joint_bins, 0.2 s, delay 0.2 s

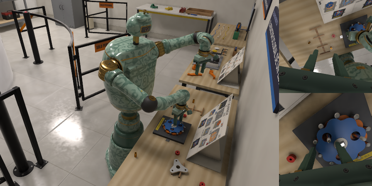R joints 78 2 -98 85 -136 96 62, 400 53 48, 1 0 -100, -9 -100 0, 54. L joints 118 54 -90 114 -115 127 -2, 399 246 350, 0 0 -100, -31 -95 0, 41. Torso joints 382. Base. Camera 877 -963 968, -53 65 -54, 76 65 4

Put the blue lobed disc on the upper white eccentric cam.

137 131 132 137 133 136 128 126 128 128 128 128 128 128 128 94 128 128 128 128
